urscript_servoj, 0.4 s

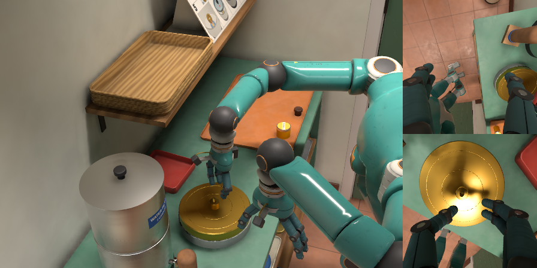R joints 121 26 -69 75 -94 95 -44, 538 78 117, 7 1 -100, 48 -88 3, 43, tips 0 -31 145, 12 29 146, -12 29 146. L joints 126 108 -73 124 -65 99 24, 384 338 227, 0 0 -100, 92 -40 0, 126, tips 0 75 145, 12 -74 147, -12 -74 147. Torso joints 344. Camera 371 1083 1087, 16 -78 -61, -99 -16 -6
servoj([2.1046, 0.4503, -1.2081, 1.3063, -1.6359, 1.6548, -0.7627]) # right
rq_move(168) # right
set_thumb([0.000, -0.031, 0.145]) # right
set_index([0.012, 0.029, 0.146]) # right
set_middle([-0.012, 0.029, 0.146]) # right
servoj([2.2064, 1.8792, -1.2724, 2.1681, -1.1306, 1.7336, 0.4153]) # left
rq_move(0) # left
set_thumb([0.000, 0.075, 0.145]) # left
set_index([0.012, -0.074, 0.147]) # left
set_middle([-0.012, -0.074, 0.147]) # left
set_torso([0.344])

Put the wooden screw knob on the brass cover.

servoj([2.0572, 0.7639, -1.1288, 1.7107, -1.5401, 1.7387, -0.4591]) # right
rq_move(126) # right
set_thumb([0.000, -0.041, 0.145]) # right
set_index([0.012, 0.039, 0.146]) # right
set_middle([-0.012, 0.040, 0.146]) # right
